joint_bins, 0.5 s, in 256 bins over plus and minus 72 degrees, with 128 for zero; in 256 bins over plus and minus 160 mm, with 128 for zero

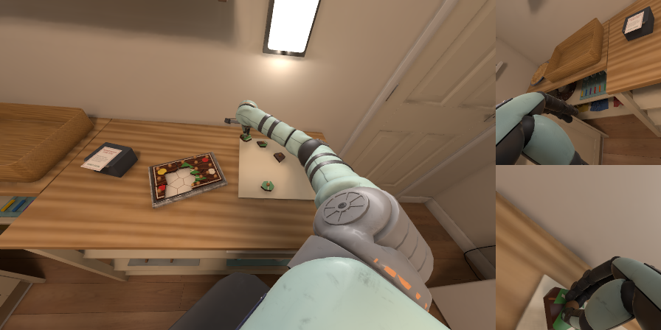R joints 44 58 -25 69 57 -90 92, 590 -524 78, 0 0 -100, 58 -82 0, 7, tips 13 31 104, 20 49 105, 6 52 105. L joints -51 93 72 125 111 -77 52, 375 416 303, 0 0 -100, -100 0 0, 81, tips 13 10 103, 18 -89 104, 3 -90 105. Torso joints 233. Base. Head -42 42. Camera 125 -57 577, 46 -50 -73, -67 -74 9

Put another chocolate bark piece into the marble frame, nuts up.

132 115 126 147 130 94 160 0 128 128 128 128 128 128 128 128 128 128 128 128 128 128 128 128 255 128 128 128 128 128 128 128 128 128 128 128 128 128 128 128
